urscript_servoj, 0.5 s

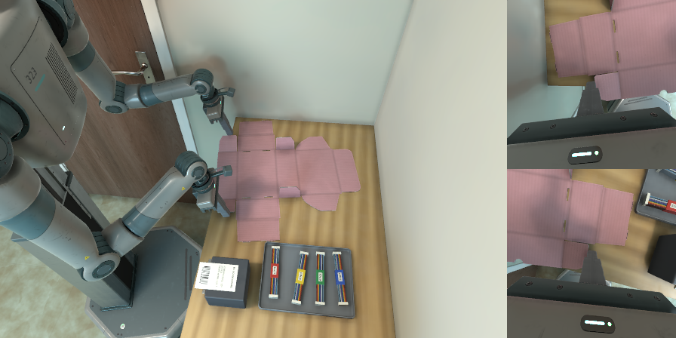R joints 1 1 -36 110 -9 -99 39, 433 -40 818, 26 -3 -97, -10 -100 1, 0. L joints -4 20 -3 113 19 -91 5, 469 333 819, 26 -2 -97, -10 -100 -1, 0. Torso joints 897. Base. Camera 513 -639 1794, 3 62 -78, 99 -11 -5
servoj([0.0091, 0.0142, -0.6281, 1.9212, -0.1639, -1.7226, 0.6863]) # right
rq_move(255) # right
servoj([-0.0782, 0.3506, -0.0479, 1.9641, 0.3273, -1.5823, 0.0798]) # left
rq_move(255) # left
set_torso([0.897])
set_base([0.000, 0.000, 0.0000])

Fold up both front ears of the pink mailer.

servoj([-0.0091, 0.0333, -0.6156, 1.8841, -0.1487, -1.6533, 0.6883]) # right
servoj([-0.0895, 0.3521, -0.0435, 1.9033, 0.3361, -1.5146, 0.0574]) # left
